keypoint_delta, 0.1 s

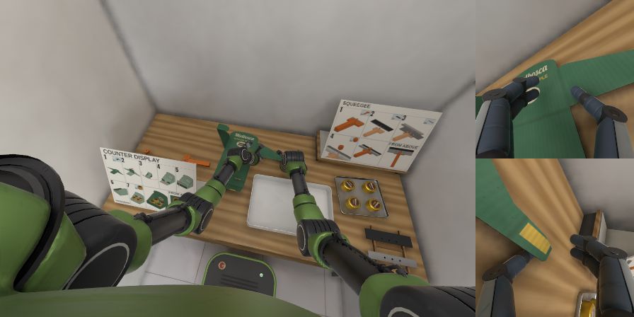R 305 881 545, 49 60 63, 56 -77 30, 48, tips 0 -33 145, 12 32 146, -12 31 146. L 88 874 608, 17 56 81, 71 50 -49, 48, tips 0 33 145, 12 -32 147, -12 -32 147. Base. Head 12 58. Camera 922, 0 85 53, 100 0 0

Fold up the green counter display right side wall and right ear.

R498492500494505500499499504t500500500i500500500m500500500 L500521501504500498498496502t500501501i500500500m500500500 B500500500
